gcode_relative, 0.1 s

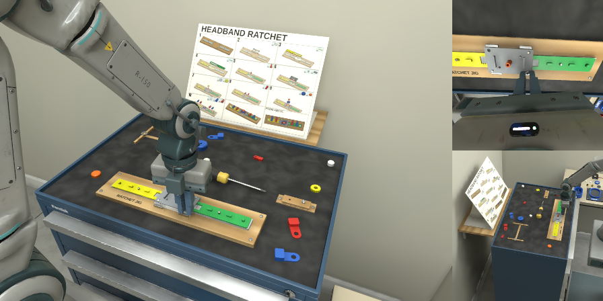R 382 -72 37, 0 -1 -100, 17 -98 1, 8. Base. Camera -39 -368 538, 74 35 -57, 43 -90 0

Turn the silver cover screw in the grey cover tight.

G91 G1 X-0.4 Y0.2 Z-0.7 A0.0 B0.1 C-3.2 S0.3
